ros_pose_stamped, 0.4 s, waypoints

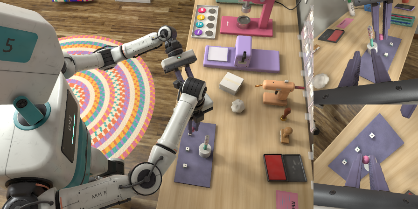R 521 73 147, 0 0 -100, 93 37 0, 16. L 539 196 191, 26 -82 -50, -95 -30 0, 25. Base. Camera 426 -428 1111, -3 55 -84, 99 -9 -9
right_pose: {position: {x: 0.5208, y: 0.0732, z: 0.1472}, orientation: {x: -0.562, y: -0.827, z: 0.001, w: 0.001}}
right_gripper: {position: 0.0159}
left_pose: {position: {x: 0.5392, y: 0.1958, z: 0.1912}, orientation: {x: 0.700, y: -0.511, z: 0.403, w: 0.294}}
left_gripper: {position: 0.0251}
base: {forward: 0.0000, left: 0.0000, turn_left: 0.000}

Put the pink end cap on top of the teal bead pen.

right_pose: {position: {x: 0.5473, y: 0.0495, z: 0.1809}, orientation: {x: -0.449, y: -0.894, z: 0.000, w: 0.001}}
right_gripper: {position: 0.0001}
left_pose: {position: {x: 0.5441, y: 0.1187, z: 0.1349}, orientation: {x: 0.744, y: -0.446, z: 0.427, w: 0.256}}
left_gripper: {position: 0.0281}
base: {forward: -0.0002, left: 0.0000, turn_left: 0.000}
